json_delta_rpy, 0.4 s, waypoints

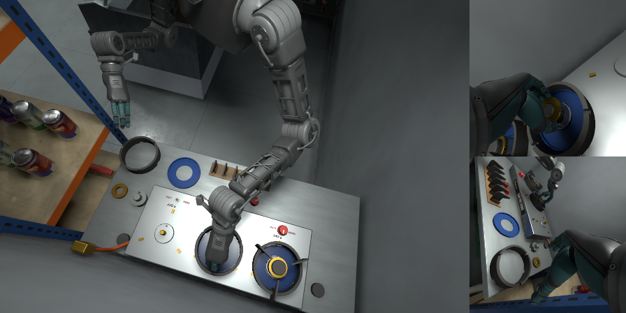R 433 -48 214, 40 2 -91, 30 94 15, 96, tips 15 -12 123, 21 106 124, 4 106 125, -13 107 122. L 492 516 127, -4 10 -99, -87 -50 -1, 50, tips 14 -13 124, 24 -78 125, 6 -77 125, -10 -44 56. Base. Camera 500 552 917, -31 -27 -91, -72 70 4

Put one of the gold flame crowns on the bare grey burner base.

{"right": {"position": {"x": 0.5, "y": 0.3, "z": 0.5}}, "left": {"position": {"x": -0.1, "y": 0.3, "z": -8.6}, "rotation": {"roll": 0.1, "pitch": 0.0, "yaw": 0.0}, "grip": 0.36, "thumb": {"thumb_x": 4.8, "thumb_y": -37.1, "thumb_z": -10.0}, "index": {"index_x": -1.9, "index_y": 19.1, "index_z": -3.9}, "middle": {"middle_x": -0.3, "middle_y": 19.6, "middle_z": -6.0}, "ring": {"ring_x": 0.0, "ring_y": 0.0, "ring_z": -0.1}}, "base": {"forward": 0.0, "left": 0.1, "turn_left": 0.0}}
